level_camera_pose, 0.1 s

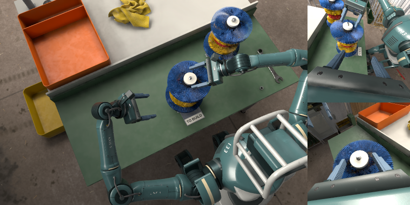R 174 988 420, -82 56 -5, -6 1 100, 80. L -20 938 273, 78 58 25, 31 0 -95, 79. Base. Camera 1279, 0 96 29, 100 0 0
R543747355418556495494501600080 L495735318578558525531500405079 B500500500

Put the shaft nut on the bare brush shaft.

R552744356419558494493501600080
